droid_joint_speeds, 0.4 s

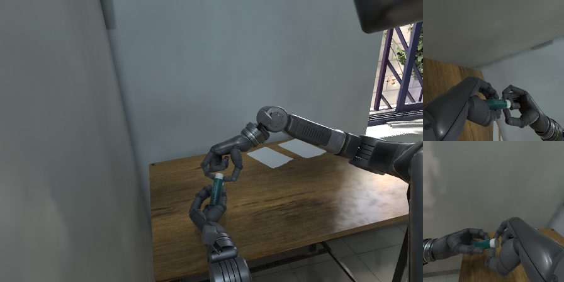R joints 49 59 -26 112 89 -60 23, 500 -200 171, -5 56 -83, 92 35 18, 9, tips 18 30 107, 18 62 108, 6 45 63, -10 42 56, -22 42 51. L joints 22 -5 -40 102 6 -18 106, 492 -176 158, 17 -95 28, -98 -13 15, 16, tips 15 -30 124, 23 -62 125, 6 -60 125, -10 -40 61, -21 -39 55. Torso joints 184. Camera 160 277 543, 54 -74 -40, -82 -56 -8

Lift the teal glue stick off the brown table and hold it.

[0.00, 0.00, 0.00, 0.00, 0.00, 0.00, 0.00, 0.86, 0.000, -0.016, 0.003, -0.002, 0.018, 0.003, 0.000, 0.000, 0.000, 0.000, 0.000, 0.000, 0.000, 0.000, 0.000, 0.00, 0.00, 0.00, 0.00, 0.00, 0.00, 0.00, 0.99, 0.000, -0.005, -0.003, 0.001, 0.001, -0.003, 0.000, 0.001, -0.002, 0.000, -0.002, -0.010, -0.001, -0.002, -0.005, 0.000]
